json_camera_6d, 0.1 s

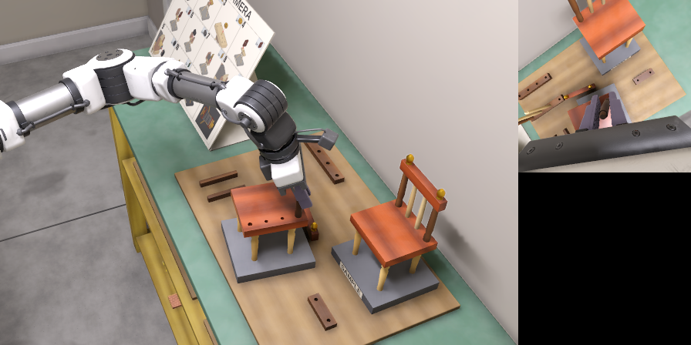R 81 43 1147, 35 66 67, 5 70 -71, 17. Base. Camera 1020, 2 -72 -70
{"arm": {"position": [0.081, 0.043, 1.147], "rotation": [0.936, -0.283, -0.212, 0.050, 0.699, -0.713], "gripper": 0.017}, "base": [0.000, 0.000, 0.000]}

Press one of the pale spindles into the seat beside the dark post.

{"arm": {"position": [0.081, 0.043, 1.147], "rotation": [0.935, -0.284, -0.212, 0.050, 0.699, -0.714], "gripper": 0.017}, "base": [0.000, 0.000, 0.000]}
